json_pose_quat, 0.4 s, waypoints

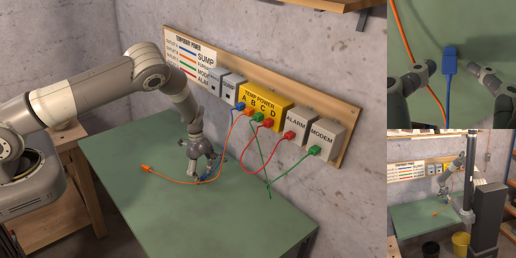R 660 1 41, 3 -23 -97, 95 32 -4, 46, tips 0 -36 175, 30 125 157, 0 34 178, -30 125 156. Camera 150 -733 887, 44 70 -57, 84 -54 -1
{"arm": {"position": [0.660, 0.001, 0.041], "rotation": [0.081, 0.578, 0.808, -0.086], "gripper": 0.046, "thumb": [0.000, -0.036, 0.175], "index": [0.030, 0.125, 0.157], "middle": [0.000, 0.034, 0.178], "ring": [-0.030, 0.125, 0.156]}}

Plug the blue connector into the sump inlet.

{"arm": {"position": [0.659, -0.001, 0.040], "gripper": 0.037, "thumb": [0.000, -0.032, 0.176], "middle": [0.000, 0.028, 0.178]}}
